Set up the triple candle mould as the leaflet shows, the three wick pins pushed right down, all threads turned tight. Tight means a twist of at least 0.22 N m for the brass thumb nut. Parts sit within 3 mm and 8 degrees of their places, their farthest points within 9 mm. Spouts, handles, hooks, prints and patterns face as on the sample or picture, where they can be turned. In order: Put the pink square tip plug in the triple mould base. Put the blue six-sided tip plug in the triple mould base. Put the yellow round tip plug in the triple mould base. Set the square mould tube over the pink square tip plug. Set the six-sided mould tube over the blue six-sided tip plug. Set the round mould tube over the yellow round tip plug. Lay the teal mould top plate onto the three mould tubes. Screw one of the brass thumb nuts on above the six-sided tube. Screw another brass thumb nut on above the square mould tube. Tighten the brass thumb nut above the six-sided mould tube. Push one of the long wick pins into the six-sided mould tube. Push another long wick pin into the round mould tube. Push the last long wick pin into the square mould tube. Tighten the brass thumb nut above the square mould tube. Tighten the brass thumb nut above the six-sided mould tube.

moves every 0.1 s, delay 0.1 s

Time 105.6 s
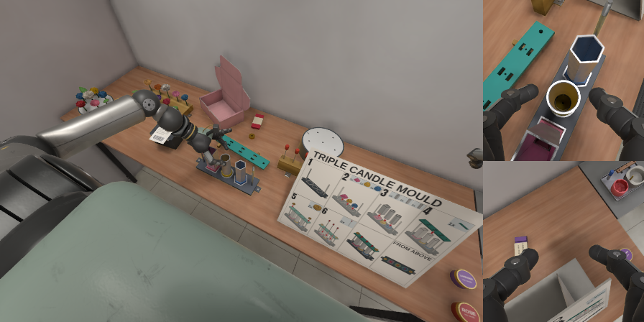C557 R645597308553581526552493415052t500464645i523603629m500534646r477603629e631517224 L480646359566575496489504401052t500536645i523397629m500466646r477397629e381581310 E529556

hold
hold
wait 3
Lt500506502i500504503m500494502r500504503
Lt500519504i500513509m500484503r500513509
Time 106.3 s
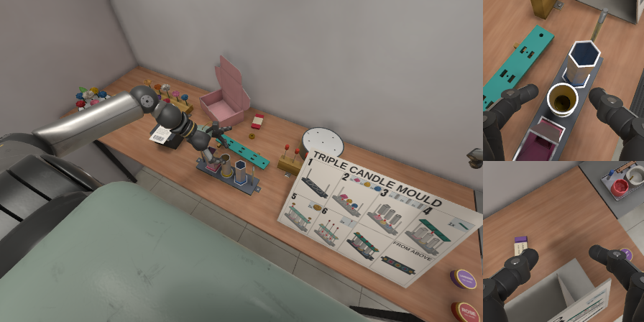C557 R645597308553581526552493415052t500464645i523603629m500534646r477603629e631517224 L481645358566575495489504401054t500537645i523398630m500465647r477398630e380581310 E529556

Lt500528503i500519513m500470502r500519513
Lt500531499i500523513m500470499r500523513
Li500518509m500479498r500518509
Lt500514497i500511505m500486497r500511505
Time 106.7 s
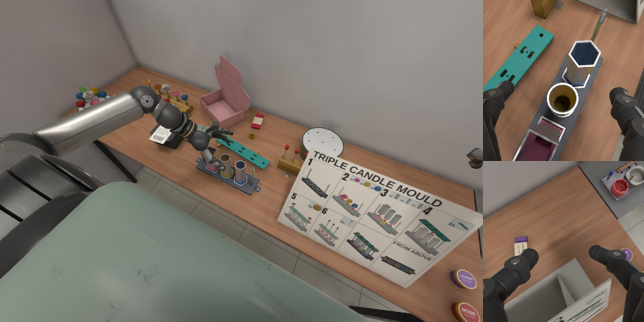C557 R645597308553581526552493415052t500464645i523603629m500534646r477603629e631517224 L481645358566575495489504401116t500567648i523422645m500433648r477422645e380581310 E529556

Lt500509497
hold
L500497499t500501499i500503501m500501500r500503501
L500490499t500496499i500506500m500506500r500506500
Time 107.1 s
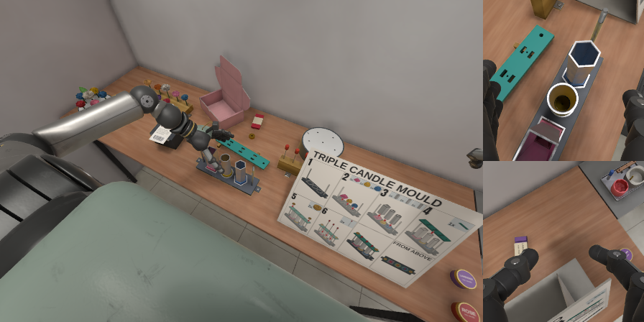C557 R645597308553581526552493415052t500464645i523603629m500534646r477603629e631517224 L481645358566575495489504401126t500574645i523426647m500427647r477426647e380580310 E529556

L500482501501501501500t500492500i500509500m500509500r500509500
L504482507502504505500t500490500i500510500m500510500r500510500
L509485513503507510500t500490500i500510500m500510500r500510500
L513491518504509513500t500492500i500511500m500511500r500511500
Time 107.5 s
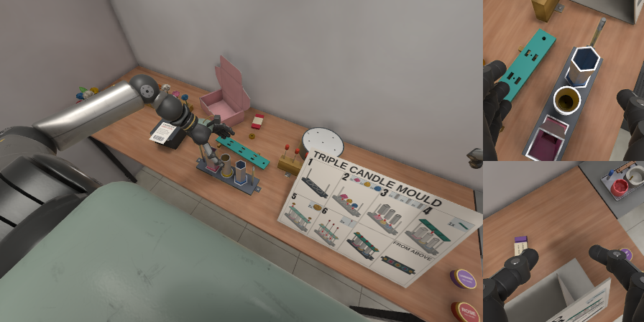C557 R645597309553581526552493415052t500464645i523603629m500534646r477603629e632517225 L483638362560580494483506402107t500564646i523438647m500439647r477438647e385580317 E529556

L513496519504509514500t500494500i500511500m500511500r500511500
L513497518504509513500t500494500i500511500m500511500r500511500e538496537
L513497517505509513500t500494500i500511500m500511500r500511500e533480537
L512497517505509513500t500493499i500510500m500510500r500510500e531471535
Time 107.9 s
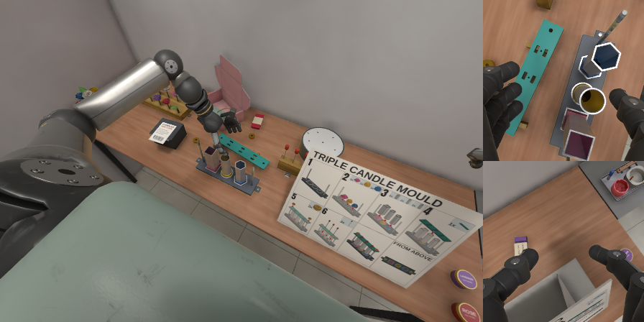C557 R645597308553581526552493415052t500464645i523603629m500534646r477603629e631517224 L487638370542590492468507406087t500557646i523451647m500452647r477451647e400577331 E529556

L512497517505509513500t500492499i500504500m500504500r500504500e534468533
L512500518504509513500t500491499i500504500m500503500r500504500e537469530
L513502519505509514500i500500499m500500499r500500499e542470528
L513506519505510514500t500494500i500506499m500506499r500506499e547474525
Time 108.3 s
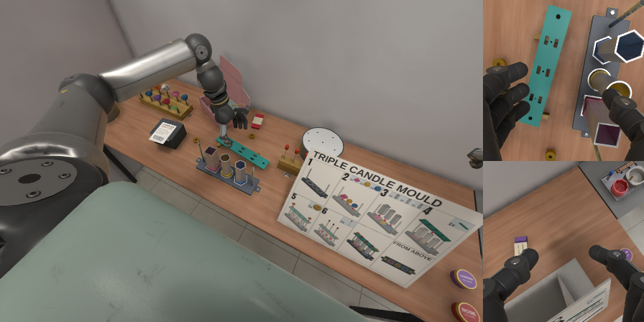C557 R645597308553581526552493415052t500464645i523603629m500534646r477603629e631517224 L492638378522597494454505412074t500548645i523457647m500457647r477457647e415564344 E529556

L513509519505510514500t500501500i500501500m500501500r500501500e548479519
L512520517505509513500t500498500e547485514
L510532513504507511500t500496500i500501500m500500501r500501500e545491510
L506540509503505507500t500496500i500499500m500499500r500499500e536496506
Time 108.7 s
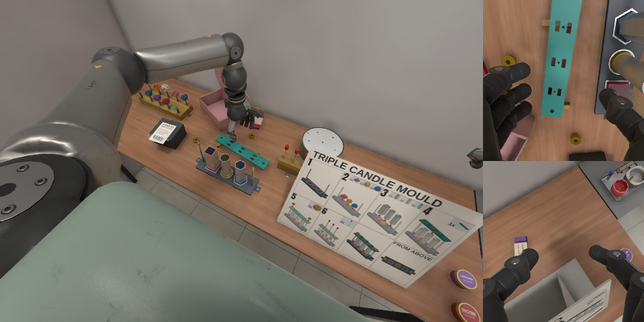C557 R645597308553581526552493415052t500464645i523603629m500534646r477603629e631517224 L497647386503600498442500419070t500546645i523458646m500458647r477458646e434557351 E529556

L502543504502502503500e524505502
L499538500t500499500i500499500r500499500e514513499
L498529498
L499516499
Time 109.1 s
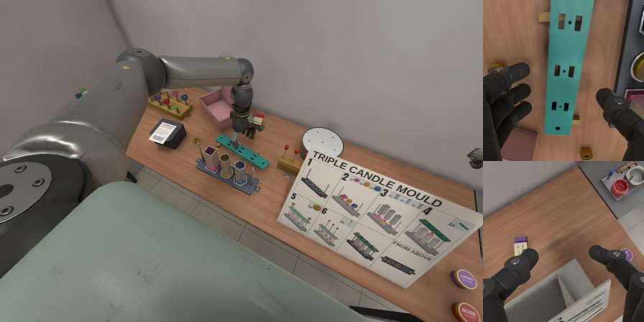C557 R645597308553581526552493415052t500464645i523603629m500534646r477603629e631517224 L498663388500600500440500420068t500544645i523458646m500458647r477458646e441561351 E529556

hold
hold
hold
L499500499
L498507499500501500500
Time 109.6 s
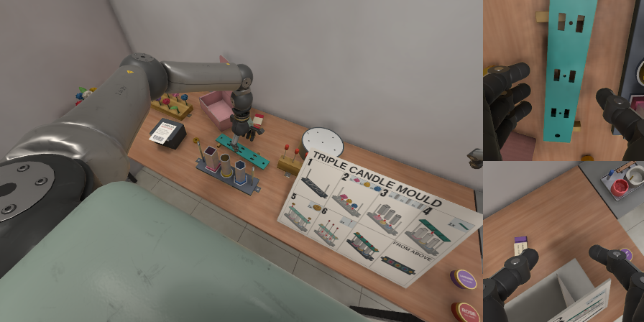C557 R645597308552581526552493415052t500464645i523603629m500534646r477603629e631517224 L498665388500600500440500420068t500544645i523458646m500458647r477458646e441562351 E529556

L498516499
L498521499500501500500
L498521499501501500500
L499519499501502500500
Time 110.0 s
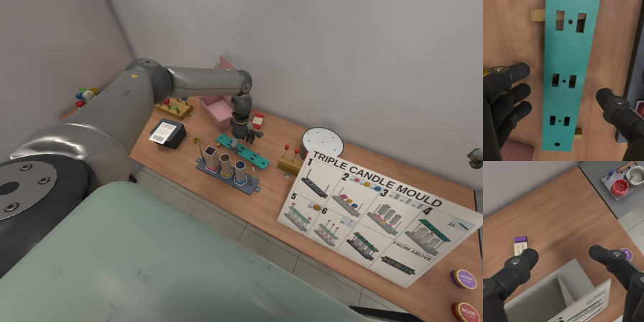C557 R645597308552581526552493415052t500464645i523603629m500534646r477603629e631517224 L497672388500600500439500421068t500544645i523458646m500458647r477458646e443566350 E529556

L499517498
L499510499
hold
hold
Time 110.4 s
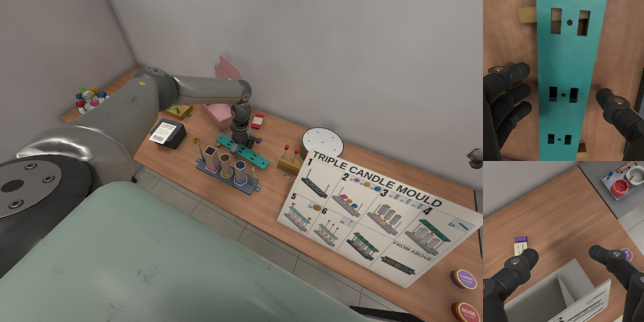C557 R645597308552581526552493415052t500464645i523603629m500534646r477603629e631517224 L497678387500600500438500422068t500544645i523458646m500458647r477458646e444569349 E529556

hold
Lt500497500i500504500m500504500r500504500
Lt500495500i500505500m500505500r500505500
Li500505500m500505500r500505500
Lt500495500i500505500m500505500r500505500
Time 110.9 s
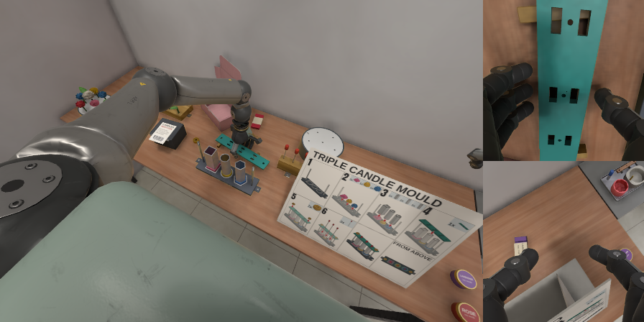C557 R645597308552581526552493415052t500464645i523603629m500534646r477603629e631517224 L497678388500600500438500422061t500541645i523462646m500462647r477462646e444569349 E529556

Lt500495500i500505500m500505500r500505500
Lt500495500i500505500m500505500r500505500
Lt500495500i500505500m500505500r500505500
Lt500495500i500505500m500505500r500505500
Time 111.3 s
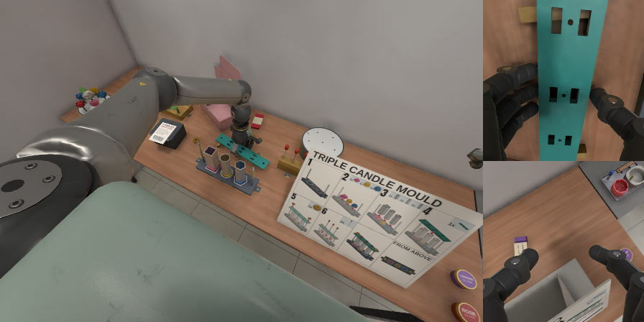C557 R645597308552581526552493415052t500464645i523603629m500534646r477603629e631517224 L497678388500600500438500422051t500536645i523467646m500467647r477467646e444569349 E529556

Lt500495500i500505500m500505500r500505500
Lt500499500i500501500m500501500r500501500
Lt500491498i500503499m500504499r500503499
Lt500482495i500507498m500507498r500507498
Lt500476493i500511497m500511497r500511497
Lt500478494i500511498r500511498
Lt500478494i500512498m500512498r500512498
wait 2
L499489499
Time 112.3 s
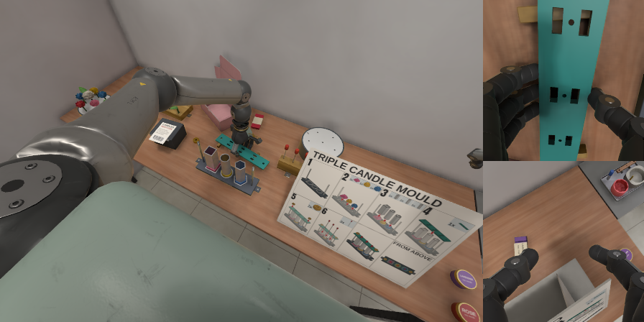C557 R645597308552581526552493415052t500464645i523603629m500534646r477603629e631517224 L497678388500600500438500422046t500533645i523469646m500469647r477469646e444569349 E529556

L499478499
L500463499e494481505
L499454498e490475504
L499447497e490474504
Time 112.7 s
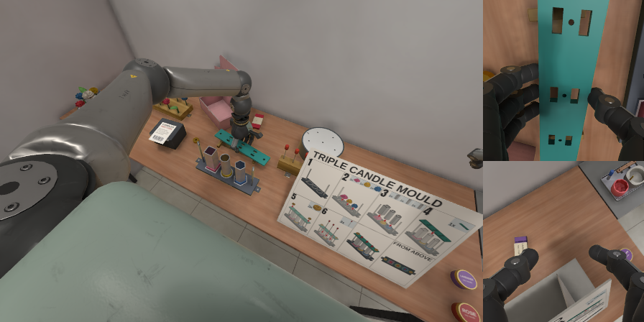C557 R645597308552581526552493415052t500464645i523603629m500534646r477603629e631517224 L497665387500600501438501422046t500533645i523469646m500469647r477469646e440561351 E529556

L497446495499499500500e490470503
L494448487499497500500e487463502
L490456478500495500500e481461500
L484471468500493500500e476466496
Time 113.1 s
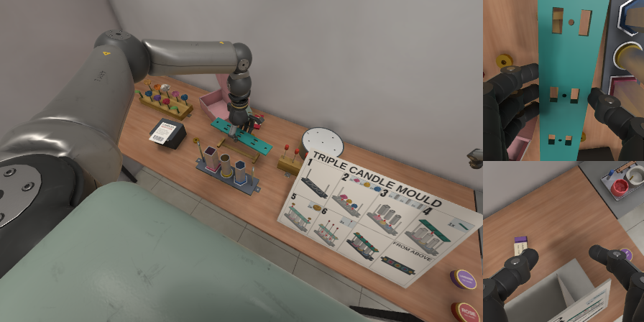C557 R645597308552581526552493415052t500464645i523603629m500534646r477603629e631517224 L494644383500600501441501419046t500533645i523469646m500469647r477469647e431547351 E529556

L479488462499492500500e475478494
L482496467499493500500
L488499478500495500500
L494500488500497500500
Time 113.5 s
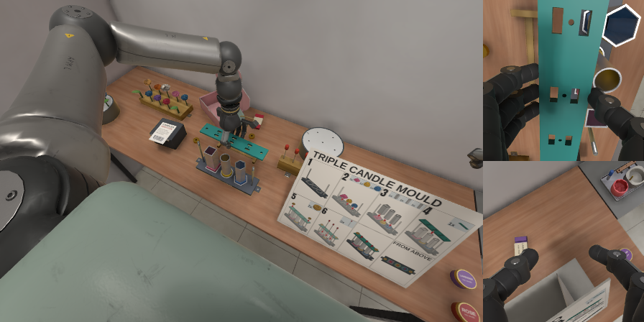C557 R645597308553581526552493415052t500464645i523603629m500534646r477603629e631517224 L487641370500600501450501414046t500533645i523469646m500469647r477469647e422541349 E529556

hold
L500498499499500500500
L500498499
hold
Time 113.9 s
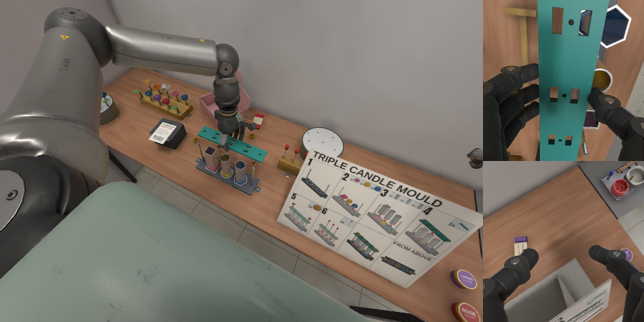C557 R645597308552581526552493415052t500464645i523603629m500534646r477603629e631517224 L487641369500600500451500413046t500533645i523469646m500469647r477470647e421541348 E529556

L499499498
L496500494
L493500489501501500500
L489501483
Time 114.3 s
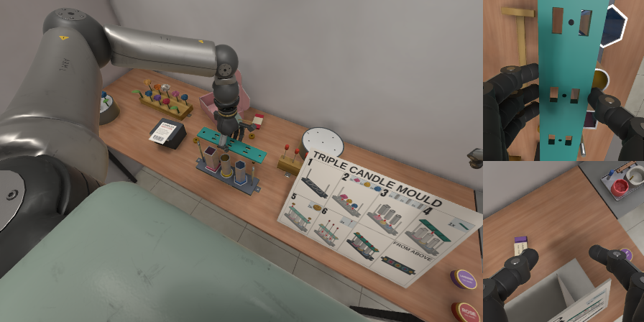C557 R645597308552581526552493415052t500464645i523603629m500534646r477603629e631517224 L485641367500600501450501413046t500533645i523469646m500469647r477469647e419542348 E529556

L486502479501501501500
L488501481
L492500486501500500500
L495500493501500500500
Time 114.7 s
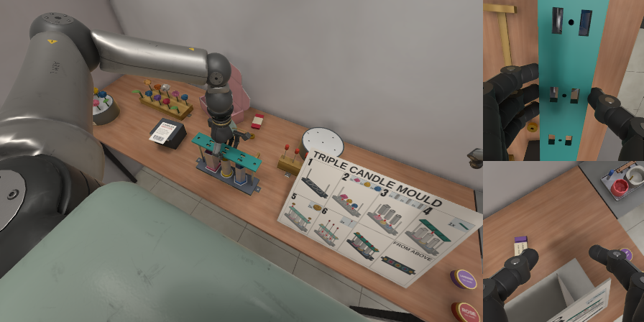C557 R645597308553581526552493415052t500464645i523603629m500534646r477603629e631517224 L481642360500600502449502414046t500533645i523469646m500469647r477469647e414543346 E529556

L498499497
hold
hold
L500501499
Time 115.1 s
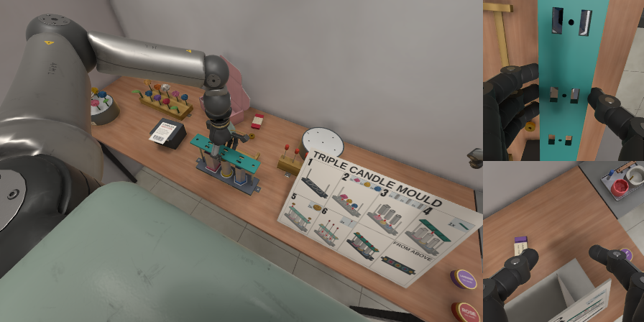C557 R645597308552581526552493415052t500464645i523603629m500534646r477603629e631517224 L480642359500600502449502414046t500533645i523469646m500469647r477469647e413543346 E529556

L500503499499500500500
L499504499
L500503499
L500501499
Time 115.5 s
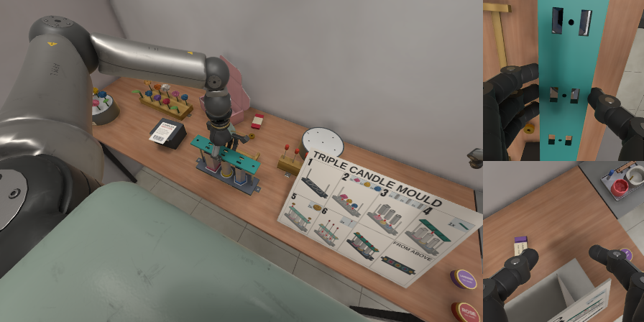C557 R645597308553581526552493415052t500464645i523603629m500534646r477603629e631517224 L481644359499600501449501414046t500533645i523469646m500469647r477469647e414544346 E529556

hold
hold
L499503499
L500507499e503501502
L500508499e505502502
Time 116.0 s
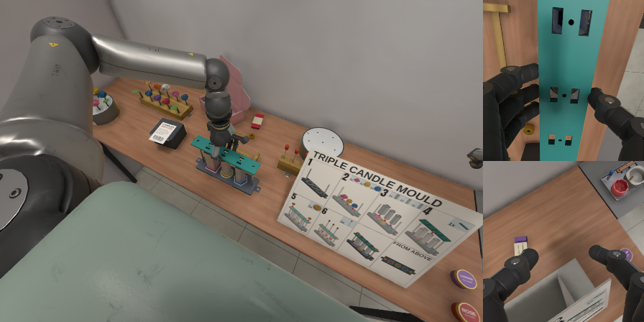C557 R645597308553581526552493415052t500464645i523603629m500534646r477603629e631517224 L480646359500600501449501414046t500533645i523469646m500469647r477469647e414544346 E529556

L500507500e504502502
L500505500
L500502501
L499500501
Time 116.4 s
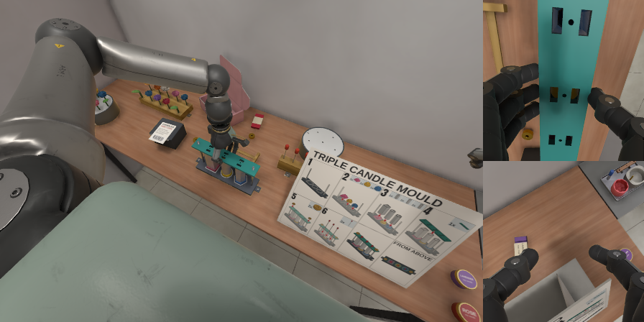C557 R645597308553581526552493415052t500464645i523603629m500534646r477603629e631517224 L481649359499600501449501414046t500533645i523470647m500470647r477470646e415545347 E529556

L498499500
L498499499
L498500497
L499500497
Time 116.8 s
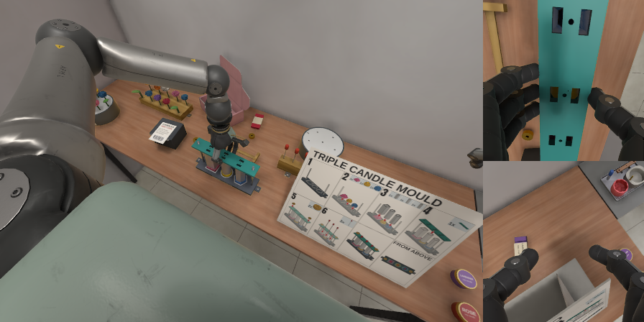C557 R645597308552581526552493415052t500464645i523603629m500534646r477603629e631517224 L480649359500600502449501414046t500533645i523469647m500470647r477470646e415545347 E529556

L501500497
L502499499
L502500500
L500500500
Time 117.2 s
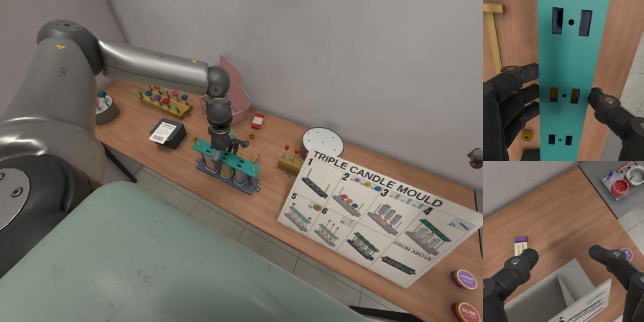C557 R645597308553581526552493415052t500464645i523603629m500534646r477603629e631517224 L481649359500600501449501414046t500533645i523470647m500470647r477470647e416545347 E529556

L498499499
hold
hold
hold
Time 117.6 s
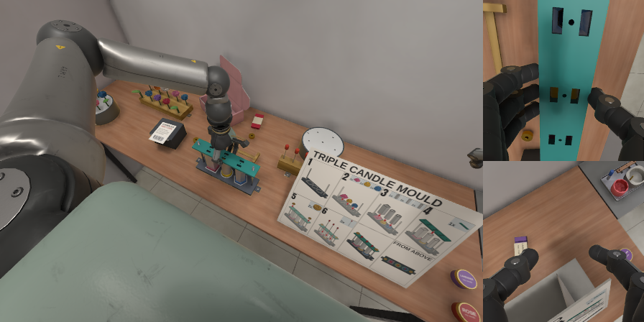C557 R645597308552581526552493415052t500464645i523603629m500534646r477603629e631517224 L481649359500600501449501414046t500533645i523470647m500470647r477470647e415545347 E529556

L499500499t500489498i500506499m500506499r500506499
Lt500500499i500501500m500501500r500501500
Lt500501500i500499500m500499500r500499500
hold
Lt500499500i500499500m500499500r500499500
Lt500501500i500498500m500498500r500498500
Lt500504500i500494500m500494500r500494500
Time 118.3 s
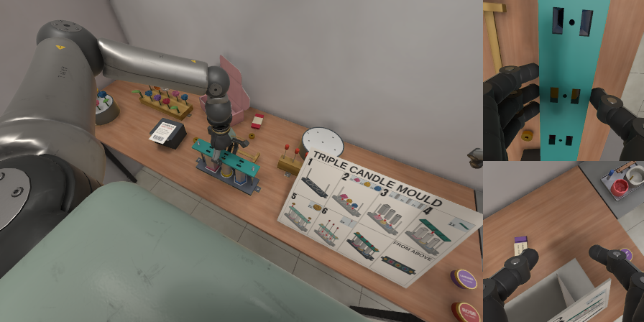C557 R645597308553581526552493415052t500464645i523603629m500534646r477603629e631517224 L480650359500600501449501414050t500536645i523468647m500468647r477468647e415545347 E529556

Lt500509500i500491500m500491500r500491500
Li500491500m500491500r500491500
Lt500505500
hold
